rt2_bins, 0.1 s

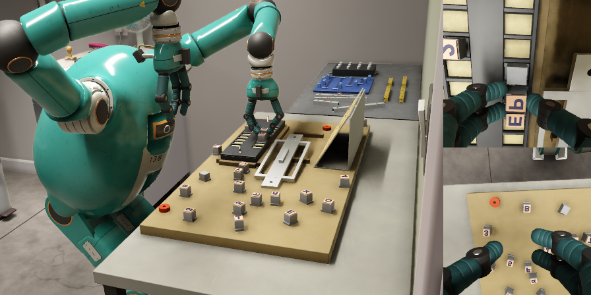R 336 -283 238, 0 0 -100, 0 100 0, 27, tips 0 -23 145, 12 22 147, -12 22 147. L 428 84 80, 2 -1 -100, 100 -2 2, 16, tips 0 16 145, 12 -17 146, -12 -17 146. Base. Camera 806 -1202 539, -34 87 -36, 94 35 -6

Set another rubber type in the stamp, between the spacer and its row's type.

0 128 128 128 128 128 128 200 128 128 128 128 128 128 128 128 128 128 128 127 128 128 128 251 128 128 128 128 128 128 128 128 128 128 128 128
